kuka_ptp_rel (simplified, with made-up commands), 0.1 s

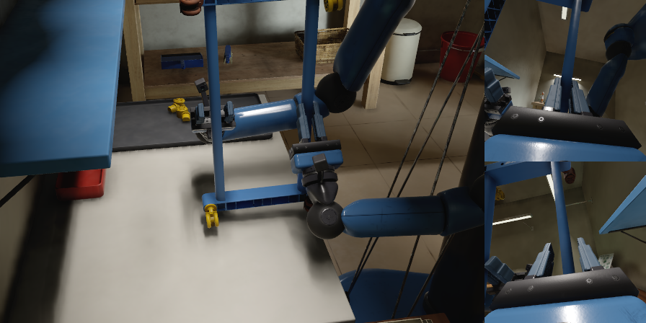R joints 11 16 69 130 -93 85, 555 -136 277, 16 75 64, 98 -21 0, 47. L joints -20 0 88 131 -85 84, 381 -70 276, -14 -74 65, -98 21 2, 19. Torso joints 638. Base. Camera 841 774 801, -29 -77 -56, -94 35 0

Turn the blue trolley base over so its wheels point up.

R: GRIP(59.6)
L: PTP_REL {A1 -0.01, A2 -0.01, A3 0.06, A4 0.00, A5 0.04, A6 0.03}
L: GRIP(0.0)
